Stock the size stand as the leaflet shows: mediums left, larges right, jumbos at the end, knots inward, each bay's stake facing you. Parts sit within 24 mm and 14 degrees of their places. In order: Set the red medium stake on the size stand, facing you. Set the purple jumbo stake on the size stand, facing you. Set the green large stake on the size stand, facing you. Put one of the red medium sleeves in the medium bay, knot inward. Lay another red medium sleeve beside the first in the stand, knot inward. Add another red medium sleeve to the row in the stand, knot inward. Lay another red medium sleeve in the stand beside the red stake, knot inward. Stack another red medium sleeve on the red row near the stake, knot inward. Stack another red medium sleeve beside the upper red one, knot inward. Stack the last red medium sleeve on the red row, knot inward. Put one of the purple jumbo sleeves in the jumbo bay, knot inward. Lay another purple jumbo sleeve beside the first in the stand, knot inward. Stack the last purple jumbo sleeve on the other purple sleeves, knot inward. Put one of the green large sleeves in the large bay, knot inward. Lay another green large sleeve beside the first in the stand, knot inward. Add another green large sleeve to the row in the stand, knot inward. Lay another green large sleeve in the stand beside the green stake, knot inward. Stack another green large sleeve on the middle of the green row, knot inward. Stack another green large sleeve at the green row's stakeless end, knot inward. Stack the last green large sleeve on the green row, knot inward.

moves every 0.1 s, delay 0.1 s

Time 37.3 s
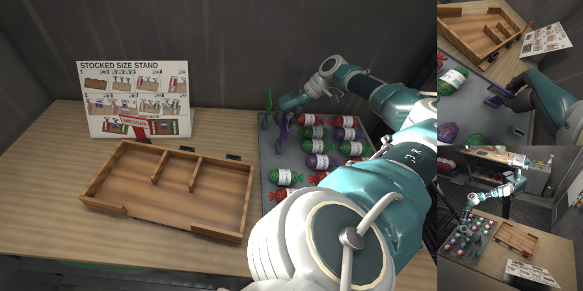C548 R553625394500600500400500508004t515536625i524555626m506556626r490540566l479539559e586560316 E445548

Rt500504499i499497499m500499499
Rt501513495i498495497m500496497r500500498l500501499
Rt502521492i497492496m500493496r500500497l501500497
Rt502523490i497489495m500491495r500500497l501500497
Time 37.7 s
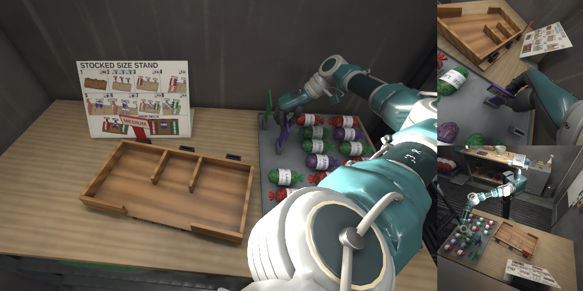C548 R553625394500600500400500508002t515538624i524554626m506554625r490540565l479539558e586560316 E445548

Rt502521491r500500497l501501497
Rt502520492m499490495r500500497l501500497
Rr500500497l500500498
Rr500501497l500500498
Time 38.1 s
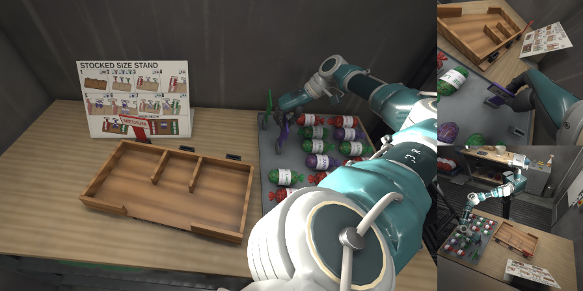C548 R553625394500600500400500508001t515538624i523554625m507554625r490540561l479539555e586560316 E445548

R498499499
hold
Rr500501498l500501498
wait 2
R499494499r499501499l500501499
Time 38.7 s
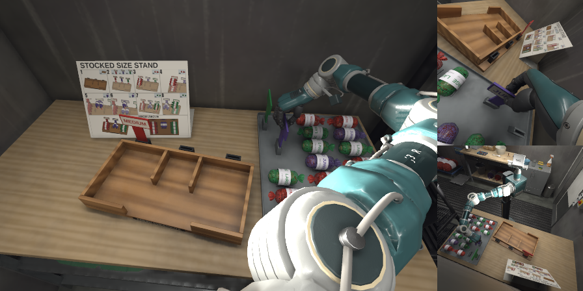C548 R553625394500600500400500508001t515538624i523554625m507554625r490542557l478540551e586560316 E445548

R498487499
R496477499500501500500
R493469498500503500500
R484464497501508500500
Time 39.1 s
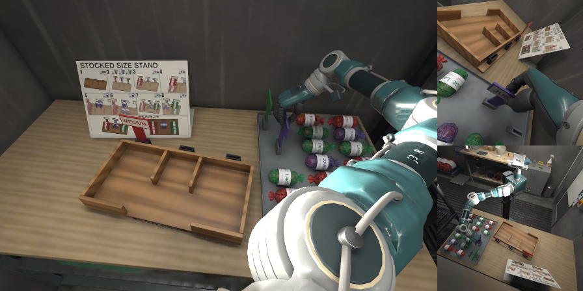C548 R552619394500600500400500509001t515538624i523554625m507554625r490542556l478541551e587559314 E445548

R474463496501515500500
R461468495500522500500
R451476494500527501500
R446485494501530501500e504490494
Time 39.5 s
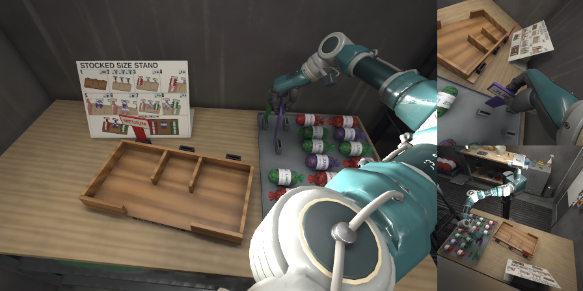C548 R540605393500600500405500532001t515538624i523554625m507554625r490542556l478541551e590555310 E445548

R445490494502532501500e500488500
R446494494501531501500
R447497494501530502500
R448500494501529502500
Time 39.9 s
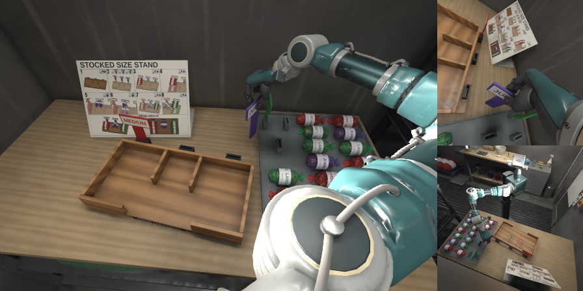C548 R519602390499600501427499568001t515538624i523554625m507554625r490542556l478541551e589548312 E445548

R448500494502529501500e480501529
R449500494502529501500e474508535
R445499494502532501500e464512544
R441500494502534501500
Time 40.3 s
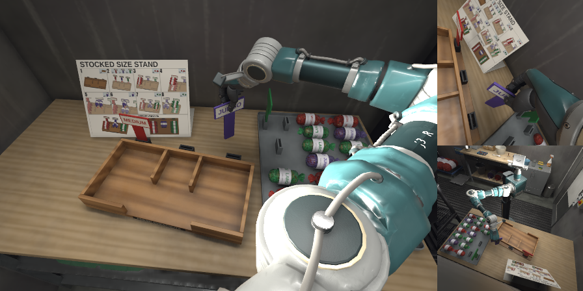C548 R498602388499600503459497591001t515538624i523554625m507554625r490542556l478541551e579549325 E445548

R439502494502535501500
R442505494502533501500
R452506494502528500500
R464507494501522500500
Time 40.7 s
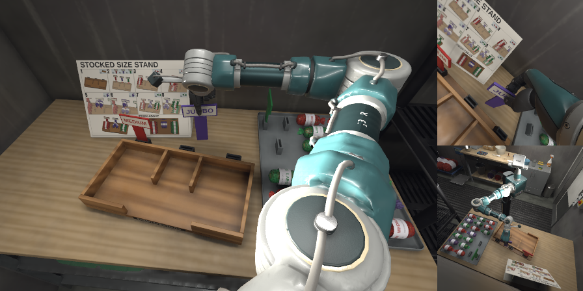C548 R475604386500600505504495600001t515538624i523554625m507554625r490542556l478541551e554553345 E445548

R478506495501514500500t503520492i498490496r500501499
R488505496501508500500
R496503498
hold
